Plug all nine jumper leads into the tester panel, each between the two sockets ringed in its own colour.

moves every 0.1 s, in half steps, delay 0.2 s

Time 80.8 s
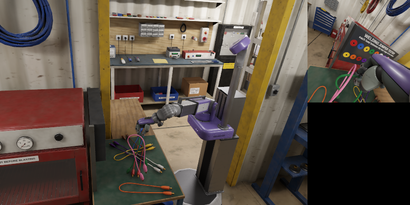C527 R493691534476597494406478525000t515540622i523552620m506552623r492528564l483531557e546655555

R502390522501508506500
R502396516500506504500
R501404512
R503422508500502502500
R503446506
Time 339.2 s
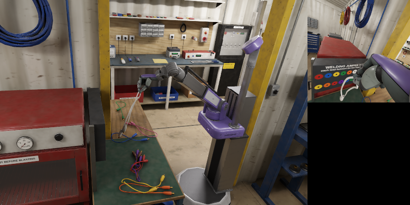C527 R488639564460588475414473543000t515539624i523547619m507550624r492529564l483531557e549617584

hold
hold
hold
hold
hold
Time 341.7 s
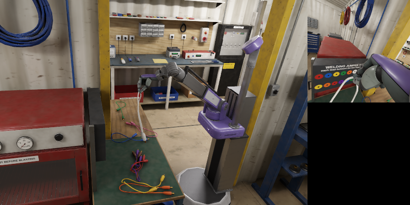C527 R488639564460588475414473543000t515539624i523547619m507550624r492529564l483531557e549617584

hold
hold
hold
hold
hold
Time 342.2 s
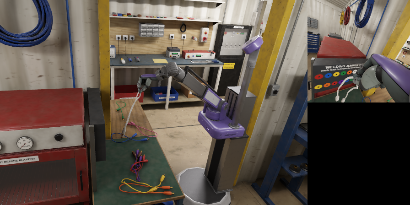C527 R488639564460588475414473543000t515539624i523547619m507550624r492529564l483531557e549617584

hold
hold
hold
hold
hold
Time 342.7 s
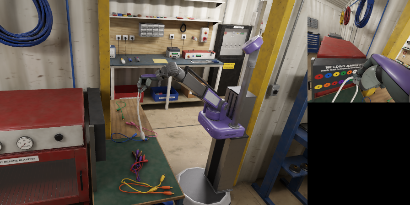C527 R488639564460588475414473543000t515539624i523547619m507550624r492529564l483531557e549617584

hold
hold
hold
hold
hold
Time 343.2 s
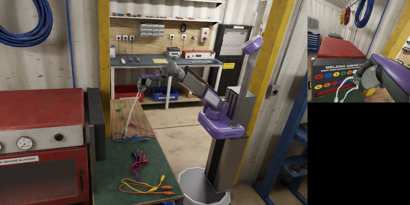C527 R488639564460588475414473543000t515539624i523547619m507550624r492529564l483531557e549617584

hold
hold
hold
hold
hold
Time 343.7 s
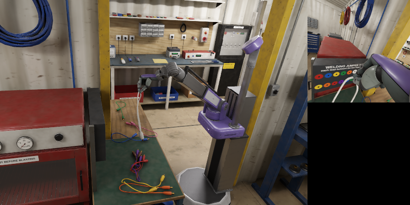C527 R488639564460588475414473543000t515539624i523547619m507550624r492529564l483531557e549617584

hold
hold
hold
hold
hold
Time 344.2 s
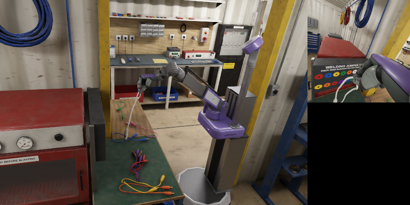C527 R488639564460588475414473543000t515539624i523547619m507550624r492529564l483531557e549617584

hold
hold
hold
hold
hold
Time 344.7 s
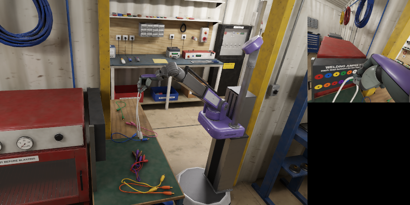C527 R488639564460588475414473543000t515539624i523547619m507550624r492529564l483531557e549617584

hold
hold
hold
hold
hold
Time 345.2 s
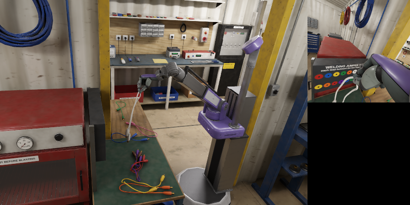C527 R488639564460588475414473543000t515539624i523547619m507550624r492529564l483531557e549617584

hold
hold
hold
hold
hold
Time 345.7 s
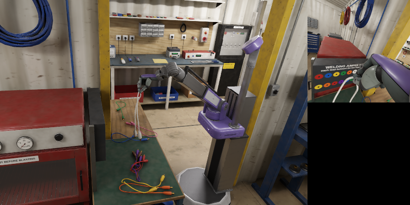C527 R488639564460588475414473543000t515539624i523547619m507550624r492529564l483531557e549617584

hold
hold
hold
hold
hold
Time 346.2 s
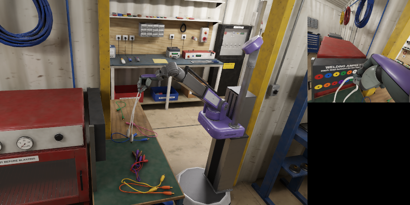C527 R488639564460588475414473543000t515539624i523547619m507550624r492529564l483531557e549617584

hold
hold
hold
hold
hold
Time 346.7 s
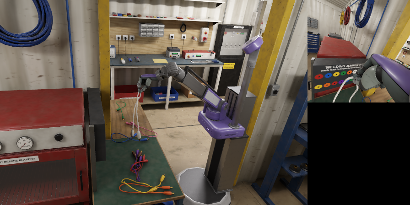C527 R488639564460588475414473543000t515539624i523547619m507550624r492529564l483531557e549617584

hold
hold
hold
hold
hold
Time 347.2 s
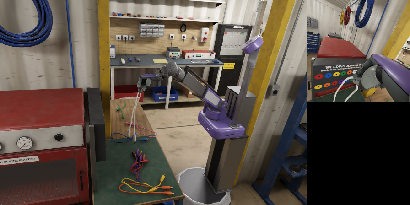C527 R488639564460588475414473543000t515539624i523547619m507550624r492529564l483531557e549617584

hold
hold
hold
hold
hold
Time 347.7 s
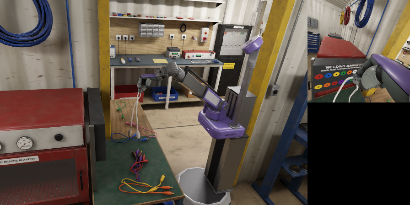C527 R488639564460588475414473543000t515539624i523547619m507550624r492529564l483531557e549617584

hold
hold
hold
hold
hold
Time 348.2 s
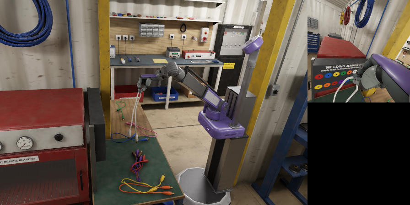C527 R488639564460588475414473543000t515539624i523547619m507550624r492529564l483531557e549617584

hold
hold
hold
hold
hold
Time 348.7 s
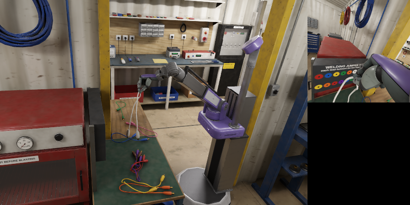C527 R488639564460588475414473543000t515539624i523547619m507550624r492529564l483531557e549617584

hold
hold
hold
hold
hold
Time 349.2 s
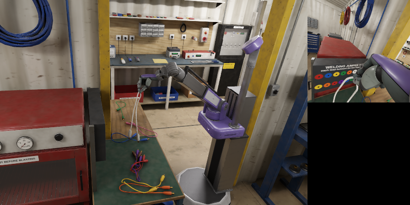C527 R488639564460588475414473543000t515539624i523547619m507550624r492529564l483531557e549617584

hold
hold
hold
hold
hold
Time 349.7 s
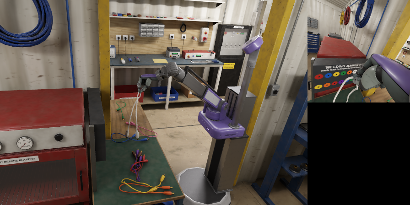C527 R488639564460588475414473543000t515539624i523547619m507550624r492529564l483531557e549617584

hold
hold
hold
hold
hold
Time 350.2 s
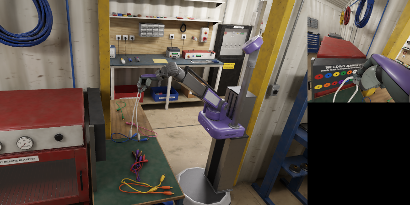C527 R488639564460588475414473543000t515539624i523547619m507550624r492529564l483531557e549617584

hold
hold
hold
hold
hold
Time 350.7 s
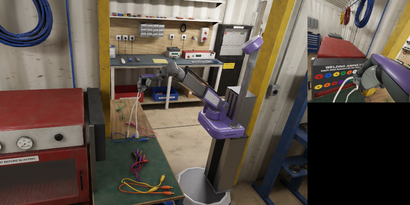C527 R488639564460588475414473543000t515539624i523547619m507550624r492529564l483531557e549617584

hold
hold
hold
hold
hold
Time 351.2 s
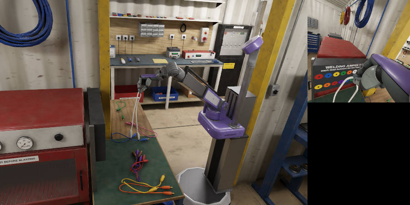C527 R488639564460588475414473543000t515539624i523547619m507550624r492529564l483531557e549617584

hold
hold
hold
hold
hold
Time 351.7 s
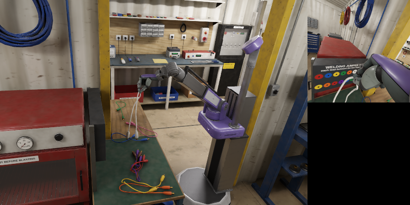C527 R488639564460588475414473543000t515539624i523547619m507550624r492529564l483531557e549617584

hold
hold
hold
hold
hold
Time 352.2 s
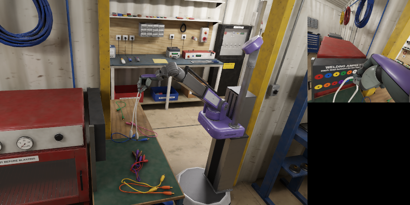C527 R488639564460588475414473543000t515539624i523547619m507550624r492529564l483531557e549617584

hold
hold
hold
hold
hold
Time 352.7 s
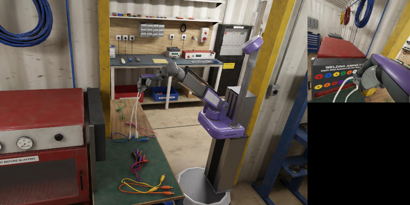C527 R488639564460588475414473543000t515539624i523547619m507550624r492529564l483531557e549617584

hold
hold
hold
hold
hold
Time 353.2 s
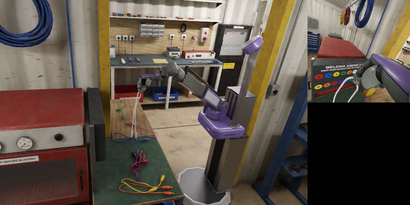C527 R488639564460588475414473543000t515539624i523547619m507550624r492529564l483531557e549617584

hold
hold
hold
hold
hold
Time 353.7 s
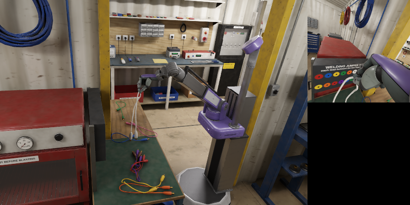C527 R488639564460588475414473543000t515539624i523547619m507550624r492529564l483531557e549617584

R501498510t505539477i495488494m497480488
R502498516t505537478i496489494m497481488
R503500530500502498500t504536480i496490495m497482489
R502504544500506498500t504535481
R502508560500508496500m498483490
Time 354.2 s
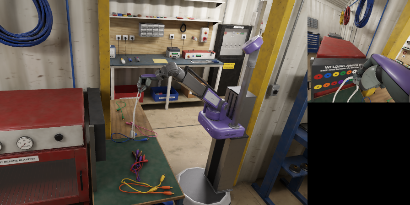C527 R488639566460588475414473543000t515539624i523546618m506550624r492529564l483531557e549617586

R503510574499510494500t504534482i497491496
R503514590497510494500
R502518604497512494500
R503522618499514492500t505533482
R505526634499518490500i501491496
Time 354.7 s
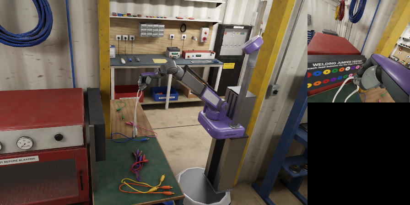C527 R488642583461589476416477549000t515539624i519546618m506550624r492529564l483531557e548620601

R506530644499520490500
R506534650499520488500m498484491
R506538650499520488500t504533483
R507542652499520488500i498494497
R507546652499520490500
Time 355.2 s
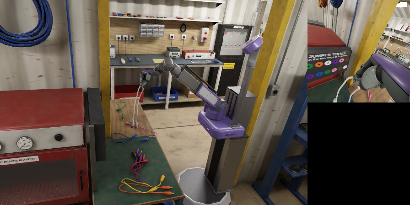C527 R490650618466592481423485562000t515539624i522544618m506550624r492529564l483531557e547625627

R506548650499520490500
R504552646499522490500
R502556646499522488500
R500560643501522488500
R498564643503524488500
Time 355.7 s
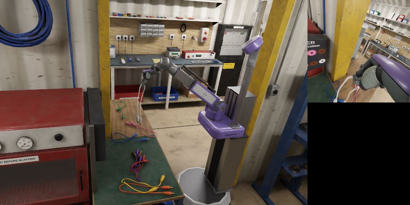C527 R491663655472595484434493575000t516539624i523544617m507550624r492529564l483531557e545634654

R493568637503524490500
R489572636503522490500
R483574636503522490500
R481574634505520489500
R477576633505520489500
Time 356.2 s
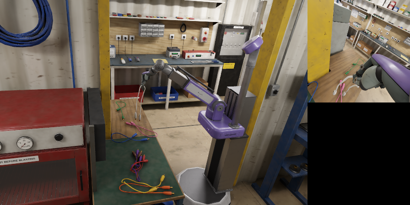C527 R490681690479597489449499586000t516539624i523544617m507550624r492529564l483531557e538647678

R472576631505518489500
R468576632505516489500
R466576630505514489500
R464578630505512491500
R464580626505510493500
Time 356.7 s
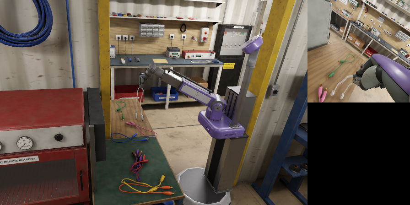C527 R483701724487599494463501593000t516539624i523544617m507550624r492529564l483531557e525662702

R464584626505508493500
R463588622503506494500
R465594616503504494500
R466602610503504494500
R470610601504504496500
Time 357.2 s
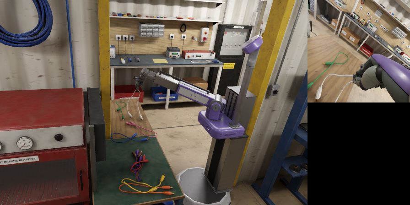C527 R475722756494600497470501595000t516539624i523544617m507550624r492529564l483531557e512679727

R471616591504502496500
R475616579504502498500
R478616568504502498500
R481612556
R484600544
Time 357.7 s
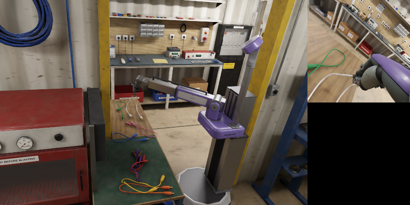C527 R468751780498600499472501596000t516539624i523544617m507550624r492529564l483531557e503704746

R487588533502500500500
R493576527
R494562519
R497548512500500500500
R499530506
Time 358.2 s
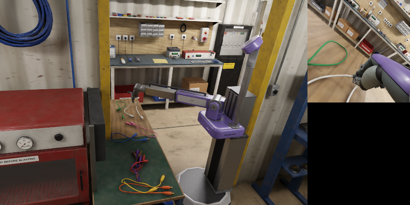C527 R465774790500600500473500596000t516539624i523544617m507550624r492529564l483531557e499723754

R500520502
R500508500
hold
hold
Rt504532483
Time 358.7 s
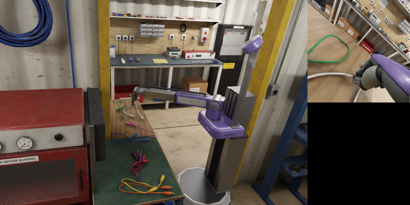C527 R464780791500600500473500596000t516539624i523544617m507550624r492529564l483531557e498727755

Rt502523488i499501500m498492494r499500502l500500502
Rt500503496i501512504m500508499r499501506l500500505
Rt500490498i501521505m500519500r499502512l499501512
Rt500485499i501518504m501518499l500501508
Rt500484501i500514502m500515499r500501507
Rt500493500i499507500m500508498r500501503l500501502
Rl500501505
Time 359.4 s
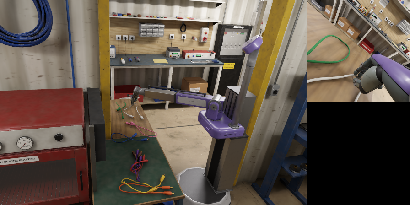C527 R464780791500600500473500596020t515531622i525563623m506568623r491531576l482531566e498727755

hold
Rm500499500
Rm500497500
Rm500496500
Rm500496500
Rm500496500
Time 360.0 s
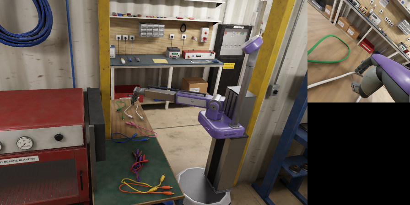C527 R464780791500600500473500596029t515526621i524569623m506573622r491532578l482532570e498727755

hold
Rm500497500
hold
Rm500498500
R502496500m500498500
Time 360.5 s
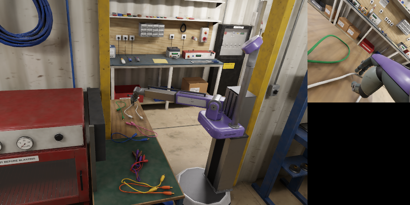C527 R464780791500600500473500596027t515526621i524569623m506569622r491532578l482532570e498727755

R502486498m500498500
R504472496m500499500
R505446485500498500500m500499500
R505426473498496500500m500500501
R511408445496494502500
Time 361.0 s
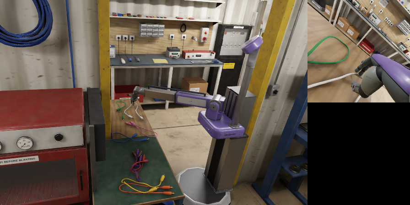C527 R464777791500600500473500596026t515526622i524569623m506567623r491532578l482532570e499722754

R516402418494490503500
R522410389492486503500m500501499
R522428373490484503500m500501499
R523446361488484503500
R522458355488484503500
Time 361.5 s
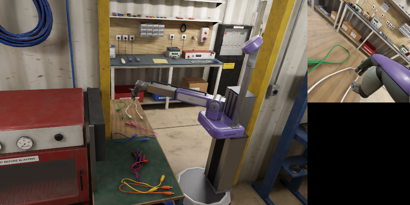C527 R468755772498600495465504594027t515526622i524569623m506568623r491532578l482532570e506703737

R522468355488484501500
R522476353486484501500
R520482351486484501500
R520486349486484501500m500499500
R518490350486484499500t500503500i500497500m500497500
